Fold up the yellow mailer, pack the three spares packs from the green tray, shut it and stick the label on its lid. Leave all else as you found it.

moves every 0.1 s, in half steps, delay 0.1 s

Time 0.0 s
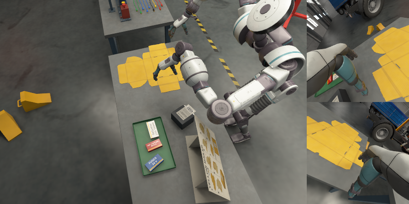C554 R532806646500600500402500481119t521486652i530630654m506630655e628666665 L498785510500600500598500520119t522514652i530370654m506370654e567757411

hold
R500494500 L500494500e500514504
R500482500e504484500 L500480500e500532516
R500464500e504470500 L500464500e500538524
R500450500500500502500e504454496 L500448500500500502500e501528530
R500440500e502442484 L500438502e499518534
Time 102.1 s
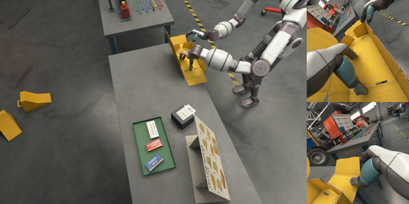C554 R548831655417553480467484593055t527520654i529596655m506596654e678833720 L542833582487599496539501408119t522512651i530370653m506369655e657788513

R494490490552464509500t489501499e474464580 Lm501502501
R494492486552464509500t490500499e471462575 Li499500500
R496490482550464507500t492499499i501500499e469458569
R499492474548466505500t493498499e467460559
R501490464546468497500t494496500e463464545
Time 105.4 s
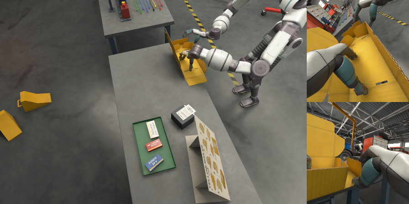C554 R550826647423561481438435544055t521521653i530597655m506596654e665819745 L542833582487599496539501408119t522512651i530370653m506370654e657788513

hold
R492508514486510504500t500495500i500501500m500502500
R485514530470520505500t500491500i500505500m500505500 Lm501501501
R489518534460528503500t500487500i500509500m500508500
R497518528458530499500t498486500i500510500m500508500e533532459
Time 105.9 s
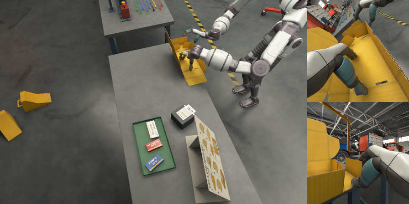C554 R548827650420556479443441557062t524517653i530600655m506599654e668821743 L542833582487599496539501408119t522512651i529370653m506370654e657788513

R504518520458530495500t496486500i500508500m500505500
R508518516460528493500
R522516514466524491500t494488499i500499500
R536514517474520493500i500497500e539520475
R554510517486512496500t496502500i500499500m500499500e544510501
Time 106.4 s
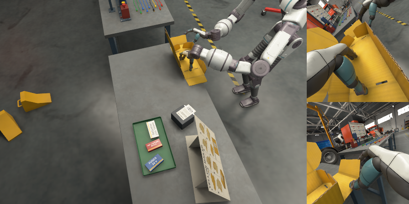C554 R551829655418553478458469585080t525507653i530608655m506606654e676828733 L542833582488599496539501408119t522512651i529370653m506370654e657788513

R564508519498504502500t499515500i500496500m500497500e549498527
R548506523512494520500t502525499i499490500m500494499e541482555 Lm501501502
R522510524521484538500t500499500i500499500m500501500e525468572
R506514524527478549500t500493500i500502500m500502500e511462576
R500518520527478547500t500489500i500505500m500504501e499464566
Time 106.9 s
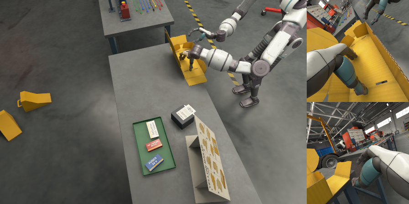C554 R563830661410537477461454580069t521514653i530604655m506604654e687825745 L542833582487599496539502408119t522512651i529370653m506370655e657788513

R482532508519484532500t500496500
R460542495508490516500 Lm501501501
R442532485
R434514483
R434498485504496496500e456500483 Lm501501500
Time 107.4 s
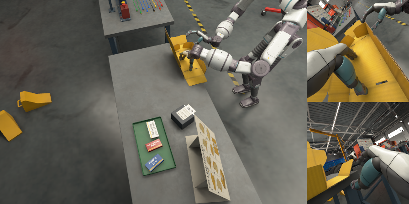C554 R553836660407524472463442572075t521510653i530606655m506606655e681824745 L542833582487599496539502408119t522512651i529370653m506370655e657788513

R440492487508490492500e456486507
R452478489518476482500e455460549
R466466489528466477500e454436579
R482454486542470483500e454434577
R494454480552478497500e459448553
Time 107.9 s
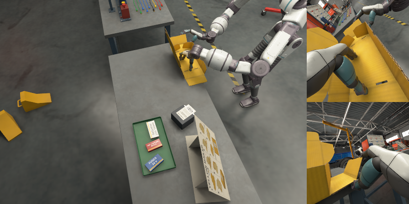C554 R543831657416539462446437555076t521510653i530606655m506606655e671817751 L542833582488599496539501408119t522512651i529370653m506369654e657788513

R501454472558482505500e459458535
R499454466558482507500e455458529 Lm502501501
R499456462558480507500e451454527 Li501500500
R501458460556478507500t502502500e449450527
R501462454554472509500e449446529 Lm501501502
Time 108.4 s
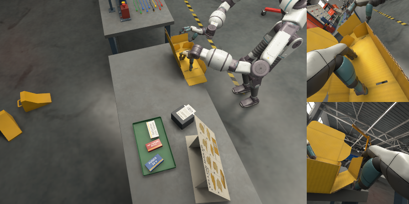C554 R544820650419552474445417508077t520508653i530606655m506606655e660806761 L542833582488599496539501408119t523512651i530370653m506370654e657788514

R501466450550466507500e447440529
R501474446546460501500t501504500e441432529
R499480444544458493500e431420527
R497490452542460485500e430420521
R493498460540464479500e434426511
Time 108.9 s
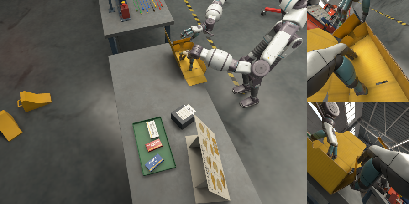C554 R546813637425561474453423457076t522510653i529606655m506606655e646791767 L542833582487599496539501408119t522512651i530370653m506370655e657788513

R491506468539468473500e436432503
R489506474537472471500e432432493
R488512478537478471500i501500500e428436483
R486516478543486469500e425448465
R488520478543490471500t499499500i501498500e427460453
